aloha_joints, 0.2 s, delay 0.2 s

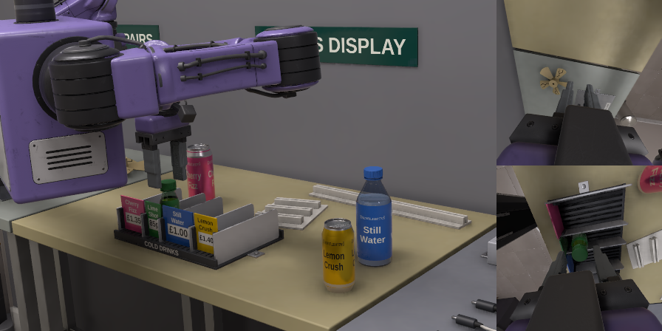R joints 92 6 85 118 -58 -102 31, 264 72 125, 0 0 -100, 92 39 0, 52. L joints 117 118 89 127 -20 -155 10, 275 491 243, 1 1 -100, -92 -39 -1, 24. Torso joints 788. Base. Camera -150 -1230 494, 39 88 -25, 91 -42 -6
[2.048, 2.056, 1.549, 2.223, -0.347, -2.712, 0.173, 0.25, 1.611, 0.111, 1.489, 2.063, -1.012, -1.788, 0.535, 0.56, 0.788, 0.000, 0.000, 0.000]

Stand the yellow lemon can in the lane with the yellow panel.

[2.046, 2.054, 1.550, 2.225, -0.346, -2.711, 0.176, 0.25, 1.676, 0.370, 1.565, 2.199, -0.878, -1.863, 0.446, 0.64, 0.788, 0.000, 0.000, 0.000]
